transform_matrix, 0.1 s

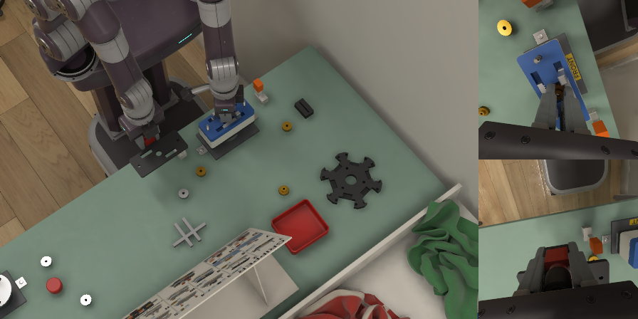R 297 -144 131, 0 0 -100, -2 100 0, 31. L 342 55 102, 0 -1 -100, -83 55 -1, 12. Base. Camera 1168 -433 1833, -37 23 -90, 58 81 -3
right matrix: -1.000 -0.020 -0.004 0.297 -0.020 1.000 0.001 -0.144 0.004 0.001 -1.000 0.131; gripper: 0.031
left matrix: -0.554 -0.832 0.002 0.342 -0.832 0.554 -0.007 0.055 0.005 -0.006 -1.000 0.102; gripper: 0.012
base: 0.000 0.000 0.000

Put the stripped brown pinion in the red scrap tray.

right gripper: 0.000
left matrix: -0.555 -0.832 0.005 0.341 -0.832 0.555 -0.008 0.055 0.004 -0.008 -1.000 0.110; gripper: 0.000
